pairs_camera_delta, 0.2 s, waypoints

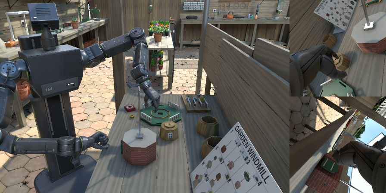R -159 228 1014, 96 27 3, 8 -40 91, 0, tips 29 54 86, 18 36 53, 4 34 54, -8 32 49, -19 32 46. L 34 66 1119, 0 90 43, -74 -29 61, 30, tips 13 -9 104, 13 -67 105, 5 -37 63, -8 -33 56, -18 -33 50. Base. Camera 676, -1 -91 -42

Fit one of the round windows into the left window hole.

R: position x=+1 y=+0 z=+0 rotation rx=-0.5 ry=-0.3 rz=+0.0 thumb thumb_x=+0 thumb_y=+0 thumb_z=+0 index index_x=+0 index_y=+0 index_z=+0 middle middle_x=+0 middle_y=+1 middle_z=+0 ring ring_x=+0 ring_y=+0 ring_z=+0 little little_x=+1 little_y=-1 little_z=+0 | L: position x=+40 y=-14 z=+57 rotation rx=+0.1 ry=-9.6 rz=-4.9 grip=-1 thumb thumb_x=+0 thumb_y=-1 thumb_z=+0 index index_x=+0 index_y=+0 index_z=+0 middle middle_x=+0 middle_y=+0 middle_z=+0 ring ring_x=-1 ring_y=+0 ring_z=+0 little little_x=+0 little_y=+0 little_z=+0 | base forward=+0 left=+0 turn_left=+0.0
